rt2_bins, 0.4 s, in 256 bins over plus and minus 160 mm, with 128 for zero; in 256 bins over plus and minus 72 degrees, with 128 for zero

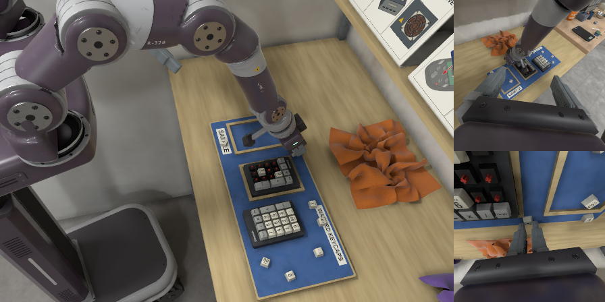R 583 -266 886, 47 -4 -88, 9 100 0, 15. L 369 -110 1161, 41 -74 -53, -87 -49 1, 94. Base. Camera 126 -725 1678, 29 54 -79, 88 -47 0

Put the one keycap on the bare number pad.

0 122 128 145 128 128 140 225 128 128 128 128 128 128 0 128 128 128
